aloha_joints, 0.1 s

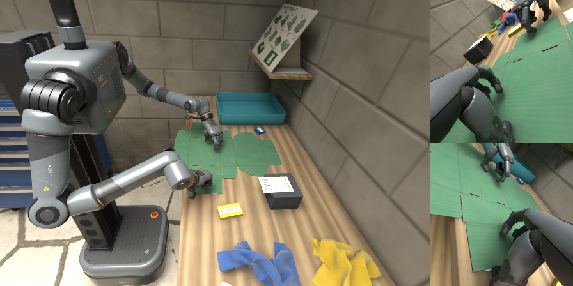R joints -12 27 -14 125 44 -66 -29, 441 -167 7, 8 9 -99, 62 78 12, 35, tips 15 11 111, 27 80 112, 6 44 75, -13 40 67. L joints 9 44 -32 114 57 -48 -20, 505 108 10, 10 -17 -98, -53 83 -19, 33, tips 17 -13 109, 27 -80 112, 6 -44 75, -13 -40 67. Torso joints 682. Base. Camera 435 -743 662, 8 80 -59, 100 -6 5
[0.160, 0.761, -0.564, 1.991, 0.997, -0.843, -0.357, 0.34, 0.017, -0.013, 0.109, 0.027, -0.080, 0.112, 0.006, -0.044, 0.075, -0.013, -0.040, 0.067, -0.206, 0.474, -0.248, 2.188, 0.766, -1.151, -0.514, 0.36, 0.015, 0.011, 0.111, 0.027, 0.080, 0.112, 0.006, 0.044, 0.075, -0.013, 0.040, 0.067, 0.682, 0.000, 0.000, 0.000]

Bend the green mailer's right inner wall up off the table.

[0.151, 0.752, -0.569, 1.967, 1.016, -0.816, -0.387, 0.36, 0.018, -0.012, 0.111, 0.027, -0.080, 0.112, 0.006, -0.044, 0.075, -0.013, -0.040, 0.067, -0.233, 0.463, -0.234, 2.193, 0.807, -1.097, -0.556, 0.32, 0.021, 0.015, 0.110, 0.028, 0.080, 0.112, 0.006, 0.044, 0.075, -0.013, 0.040, 0.066, 0.681, 0.000, 0.000, 0.000]
